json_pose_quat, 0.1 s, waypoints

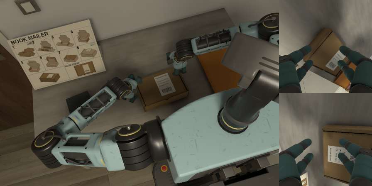R 494 -35 1029, 31 3 -95, -95 -8 -31, 57, tips 18 -37 131, 19 36 131, -19 37 131, -19 -37 131. L 423 187 1044, 38 -29 -88, 69 -55 47, 57, tips 18 37 131, 19 -37 131, -19 -37 131, -19 36 131. Base. Camera -66 210 1977, 44 -4 -90, -26 -96 -9
{"right": {"position": [0.494, -0.035, 1.029], "rotation": [0.118, -0.727, 0.668, -0.107], "gripper": 0.057, "thumb": [0.018, -0.037, 0.131], "index": [0.019, 0.036, 0.131], "middle": [-0.019, 0.037, 0.131], "ring": [-0.019, -0.037, 0.131]}, "left": {"position": [0.423, 0.187, 1.044], "rotation": [0.219, 0.874, 0.420, 0.110], "gripper": 0.057, "thumb": [0.018, 0.037, 0.131], "index": [0.019, -0.037, 0.131], "middle": [-0.019, -0.037, 0.131], "ring": [-0.019, 0.036, 0.131]}, "base": [0.000, 0.000, 0.000]}

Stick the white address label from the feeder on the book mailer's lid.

{"right": {"position": [0.483, -0.089, 1.053], "rotation": [0.124, -0.726, 0.666, -0.117], "gripper": 0.058}, "left": {"position": [0.424, 0.212, 1.062], "rotation": [0.222, 0.872, 0.422, 0.109], "gripper": 0.058, "ring": [-0.019, 0.037, 0.131]}, "base": [0.001, -0.001, 0.000]}
